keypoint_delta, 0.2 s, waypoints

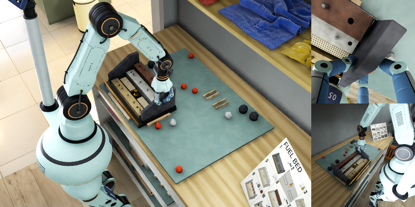R -34 1315 1288, -6 100 2, 53 5 -85, 18, tips 0 -21 147, 12 8 145, -13 8 145. Base. Camera 1436, -3 72 69, 100 5 0

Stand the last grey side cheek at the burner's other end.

R492504496515502491499500516t500514493i499491498m501491497 B500500500
